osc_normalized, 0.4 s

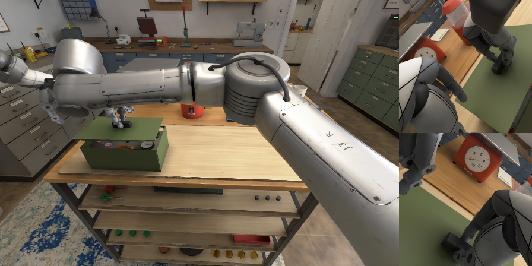R 590 282 1006, -1 0 -100, 100 1 -1, 2, tips 16 37 134, 18 62 135, 7 48 68, -11 46 60. L 560 408 1044, 0 0 -100, -88 48 0, 32, tips 13 -18 134, 16 -84 135, 7 -47 80, -11 -43 72. Base. Head 3 36. Camera 142 9 1302, 81 3 -59, 5 -100 0

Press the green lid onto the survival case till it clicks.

[-0.001, 0.000, -0.050, 0.000, 0.000, 0.000, 1.00, 0.000, 0.000, 0.000, 0.000, 0.000, 0.000, 0.000, 0.000, 0.000, 0.000, 0.000, 0.000, 0.001, -0.003, 0.000, 0.000, 0.000, 0.000, 0.39, 0.000, 0.000, 0.000, 0.000, 0.000, 0.000, 0.000, 0.000, 0.000, 0.000, 0.000, 0.000, 0.000, 0.000, 0.000, 0.000, 0.000]
